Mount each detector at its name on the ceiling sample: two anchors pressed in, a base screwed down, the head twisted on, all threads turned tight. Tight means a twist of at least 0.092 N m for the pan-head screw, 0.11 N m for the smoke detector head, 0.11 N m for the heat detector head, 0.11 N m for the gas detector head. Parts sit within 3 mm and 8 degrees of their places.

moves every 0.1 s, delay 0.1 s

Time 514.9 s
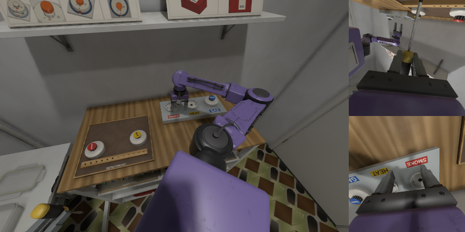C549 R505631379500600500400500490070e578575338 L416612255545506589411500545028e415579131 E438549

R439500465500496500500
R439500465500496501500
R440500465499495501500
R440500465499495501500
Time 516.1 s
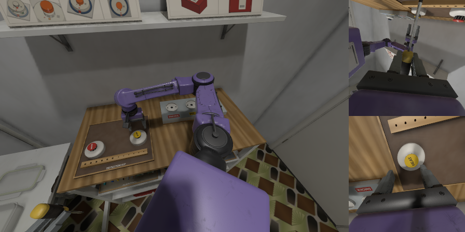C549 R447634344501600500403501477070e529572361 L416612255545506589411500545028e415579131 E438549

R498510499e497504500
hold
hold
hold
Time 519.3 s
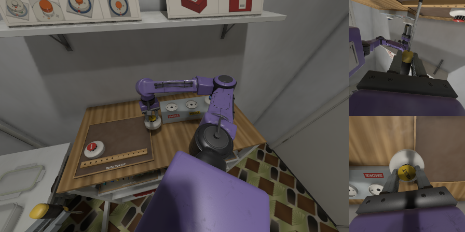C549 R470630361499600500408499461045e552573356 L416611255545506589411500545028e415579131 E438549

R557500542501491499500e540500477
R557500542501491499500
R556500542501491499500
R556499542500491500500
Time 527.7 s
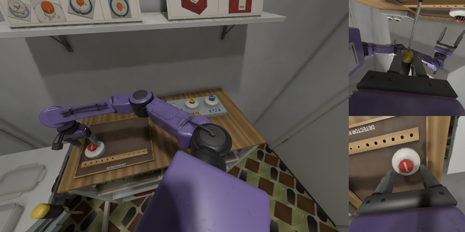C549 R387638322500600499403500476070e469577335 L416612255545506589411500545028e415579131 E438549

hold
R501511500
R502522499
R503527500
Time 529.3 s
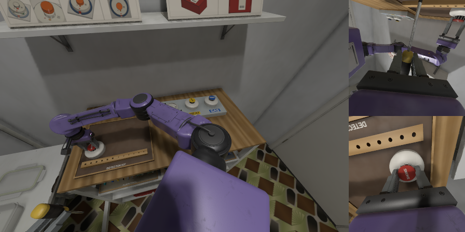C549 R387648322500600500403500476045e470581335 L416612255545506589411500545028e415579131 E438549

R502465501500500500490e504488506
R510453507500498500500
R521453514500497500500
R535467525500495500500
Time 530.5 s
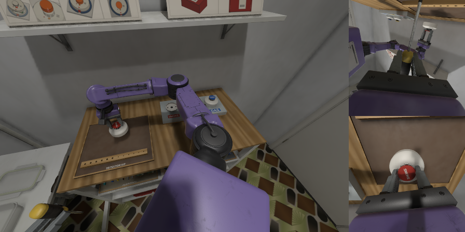C549 R422630348499600500408499460045e503573358 L416611255545506589411500545028e415579131 E438549

R558501542500492499500e558500507
R558501542500493499500e557500502
R558500541500493499500e554500499
R558500541500492499500e552499496
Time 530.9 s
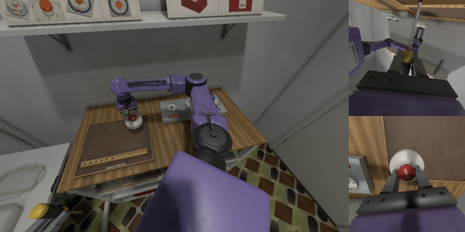C549 R441630362499600500412499452045e523573361 L416611255545506589411500545028e415579131 E438549

R558500541500492500500e551498493
R557500541500492500500e548498490
R557500541500493500500
R557500541500493499500
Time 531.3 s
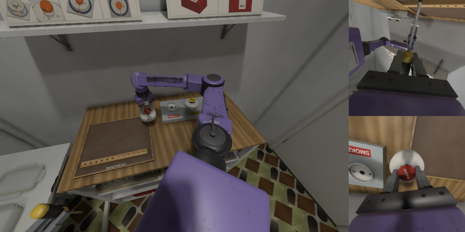C549 R460630376499600500417499444045e541573359 L416612255545506589411500545028e415579131 E438549

R557500541500493499500
R557500540500492499500
R556500540501493500500
R551501537501493500500
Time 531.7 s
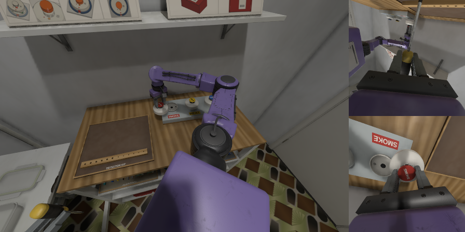C549 R479630390500600499422500437045e554572355 L416611255545506589411500545028e415579131 E438549

R545503532501494500500
R532507523
R520509514500497499500
R509507507
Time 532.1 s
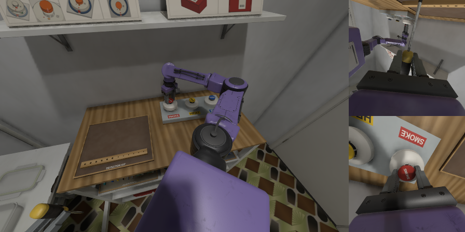C549 R493632400499600500427500432045e561572351 L416611255545506589411500545028e414579131 E438549

R504504502
hold
hold
hold
hold
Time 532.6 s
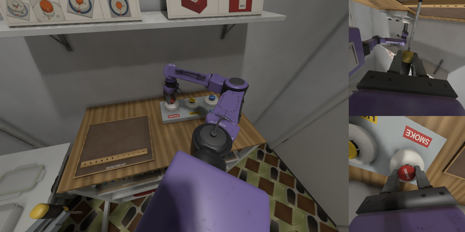C549 R495633401500600500427500431045e562572351 L416611255545506589411500545028e415579131 E438549

R499502500
R499505500
R499509500
R500511500
R500512500
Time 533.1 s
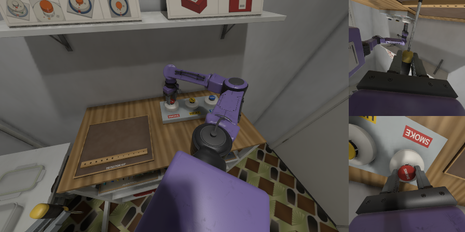C549 R494635401500600500427500431045e561573351 L416611255545506589411500545028e415579131 E438549

R500511500
R500508500
hold
hold
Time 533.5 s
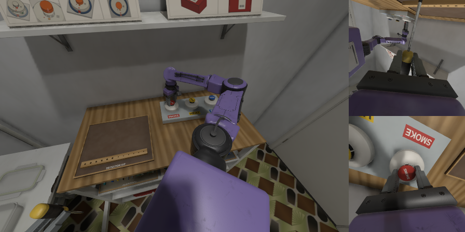C549 R494638402500600500427500431045e561573352 L416611255545506589411500545028e414579131 E438549

hold
R500504500500522500500
R500504500500544500500
R500504500500563500500
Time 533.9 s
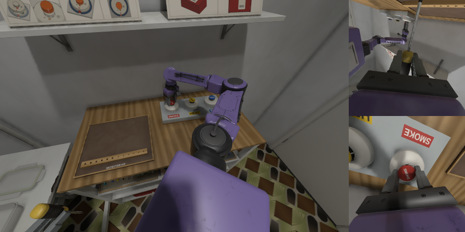C549 R494638402500600500420500440045e561573352 L416612255545506589411500545028e414579131 E438549

R500504500500565500500
R500500500500548500500
R500497500
hold
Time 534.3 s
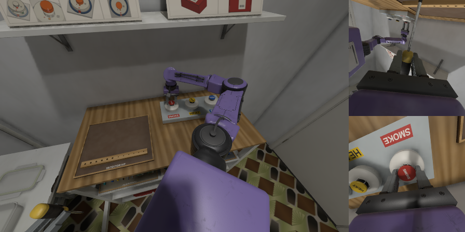C549 R495638402500600500400500497046e561573352 L416611255545506589411500545028e415579131 E438549

R500496499500506501500
hold
hold
hold
R499497499500503500525
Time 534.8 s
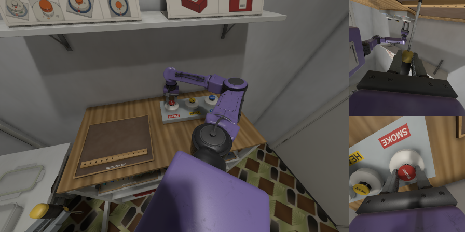C549 R495638401500600500400500502045e561572351 L416611255545506589411500545028e415579130 E438549

hold
hold
hold
R501497500e502497499
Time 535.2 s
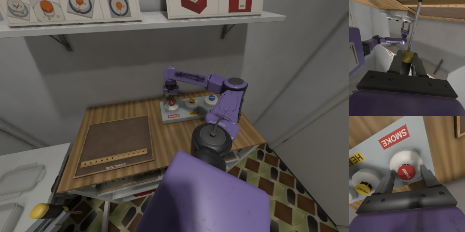C549 R494637401500600500400500504070e561573352 L416611255545506589411500545028e415579131 E438549

R501489500e502496499
R498481494e503495498 Le499498500
R494477485
R488478471
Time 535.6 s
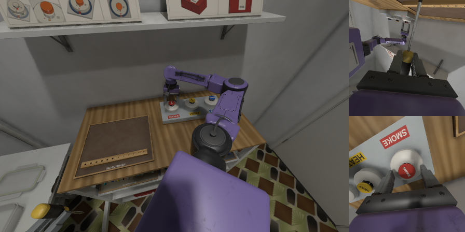C549 R494635401500600500400500505070e562572351 L416612255545506589411500545028e414579131 E438549

R482479458
R479482449500500500480
R477483444
R477484443
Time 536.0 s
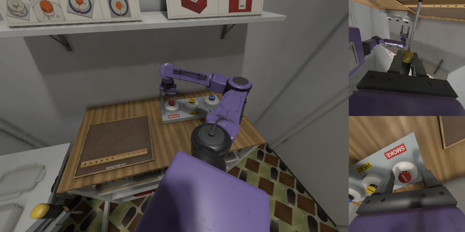C549 R489627389500600501400500505066e564571350 L416612255545506589411500545028e414579131 E438549

R476484442
R476484442
R476484442
R476484443
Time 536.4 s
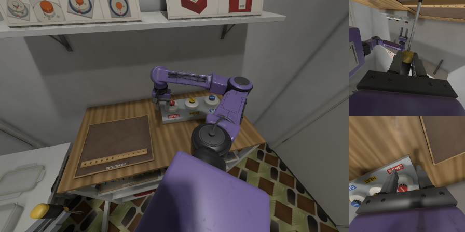C549 R482622370500600501400500505050e563571350 L416612255545506589411500545028e414579131 E438549

R476485445
R479486450
R483488458
R488492470
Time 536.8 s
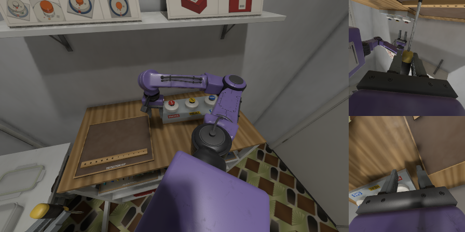C549 R474617352500600501400500505050e558571353 L416612255545506589411500545028e414579131 E438549

R494496483
hold
hold
hold
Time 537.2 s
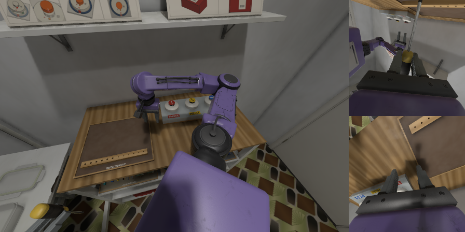C549 R471615344500600501400500505050e554571355 L416612255545506589411500545028e415579131 E438549

hold
B500500496
B500500490
B500500481
B500500473
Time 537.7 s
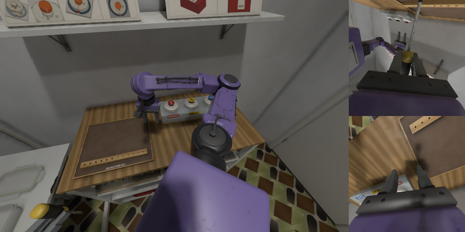C549 R471615344500600500400500505050e554571355 L416612255545506589411500545028e415579131 E438549

R501500501 B500500465
L501500501 B500500458
B500500451
B500500444
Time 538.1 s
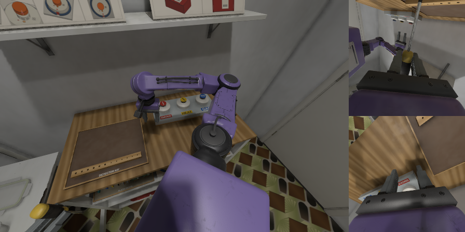C549 R472615344500600500400500505050e554571355 L416612255545506589411500545028e414579131 E438549

B500500438
R501500500 L500499501 B500500432
B500500427
B500500423
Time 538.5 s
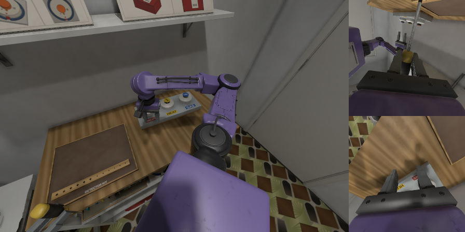C549 R472615344500600500400500505050e554571355 L416612255545506589411500545028e414579131 E438549

R501500500 B500500419
L501500500 B500500416
B500500413
B500500411
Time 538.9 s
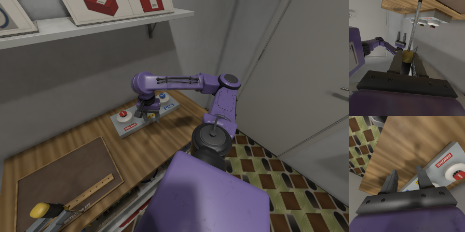C549 R472615344500600500400500505050e554571355 L416612255545506589411500545028e414579131 E438549

B500500409
R501499500 B500500409
B500500409
B500500410
